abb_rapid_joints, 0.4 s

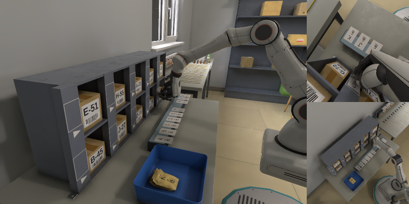R joints 5 31 86 -25 48 158, 808 -113 93, 84 1 -54, -52 -30 -80, 0, tips 22 60 176, 34 79 179, 9 78 178, -14 57 91, -30 56 83. Torso joints 378. Base. Camera 249 925 485, 48 -80 -36, -85 -52 1
MoveAbsJ [5.2,31.1,85.9,-24.9,48.2,157.7], vmax, fine, tool0;
g_MoveTo 0.0;
Set_thumb [21.8,60.2,176.0];
Set_index [34.4,79.2,179.1];
Set_middle [8.7,78.1,178.3];
Set_ring [-13.6,57.0,91.4];
Set_little [-30.3,55.8,82.6];
Set_torso [377.5];
Set_base [0.0,0.0,0.0];

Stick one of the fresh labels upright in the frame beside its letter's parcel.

MoveAbsJ [4.7,33.2,81.9,-26.9,53.3,156.1], vmax, fine, tool0;
Set_thumb [21.5,58.5,176.5];
Set_index [34.4,80.2,179.1];
Set_middle [8.7,79.1,178.3];
Set_ring [-13.7,57.4,91.7];
Set_little [-29.8,55.8,82.8];
Set_base [-0.1,0.0,0.0];
